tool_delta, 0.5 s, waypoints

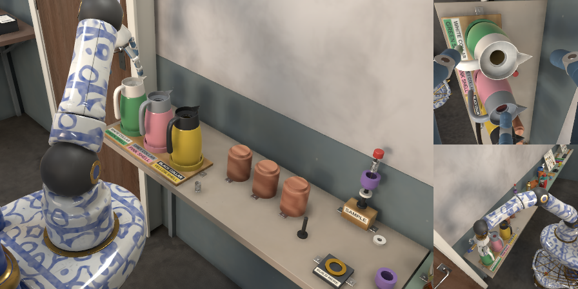R -261 592 1286, 22 95 23, 94 -27 21, 112, tips 0 -65 147, 55 32 147, -55 32 147. Base. Camera 853, 3 57 82, 100 -5 0

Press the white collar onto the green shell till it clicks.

R496494466478514500518t500492500i508504500m492504500
